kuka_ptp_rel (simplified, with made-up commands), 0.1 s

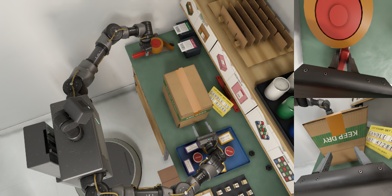R joints 72 19 -88 47 -29 56 47, 671 -35 136, -3 97 -24, 100 3 0, 70. L joints 93 52 -126 53 -63 22 -77, 535 613 32, -1 -1 -100, 11 -99 1, 22. Torso joints 686. Base. Camera 285 -373 1535, 9 39 -91, 96 -29 -3

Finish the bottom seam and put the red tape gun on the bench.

R: PTP_REL {A1 0.01, A2 -0.11, A3 -0.08, A4 -0.24, A5 0.01, A6 0.14, A7 -0.01}
L: PTP_REL {A1 -0.26, A2 -0.24, A3 -0.04, A4 -0.43, A5 0.15, A6 0.20, A7 -0.06}
L: GRIP(47.9)
